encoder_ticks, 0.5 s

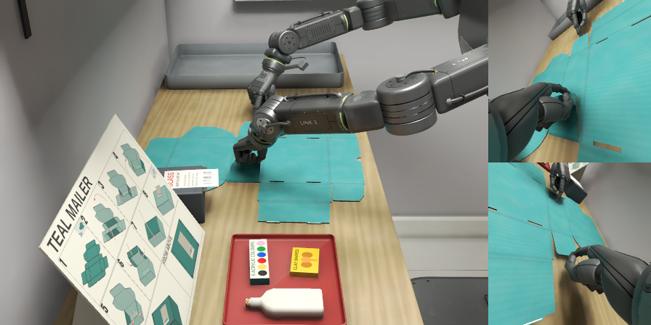R joints 66 45 -77 76 90 -47 -27, 609 -211 18, 0 0 -100, 66 75 0, 0, tips 28 66 80, 24 86 104, 4 34 54, -8 32 49, -19 31 46. L joints 77 33 -96 69 101 -39 -27, 625 119 13, 0 0 -100, -58 82 0, 0, tips 27 -66 79, 24 -92 102, 4 -34 54, -8 -31 50, -19 -31 45. Torso joints 680. Camera 570 1424 719, 5 -88 -46, -100 -5 -3
2794,2563,1173,2908,3075,1517,1744,0,28,66,80,24,86,104,4,34,54,-8,32,49,-19,31,46,2924,2420,954,2827,3198,1603,1737,0,27,-66,79,24,-92,102,4,-34,54,-8,-31,50,-19,-31,45,680

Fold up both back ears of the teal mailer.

2864,2533,1156,2956,3048,1472,1837,0,28,66,80,27,99,99,4,34,54,-8,32,50,-19,31,46,2923,2418,954,2825,3199,1603,1735,0,27,-66,79,24,-91,102,4,-34,54,-8,-32,50,-19,-31,45,681
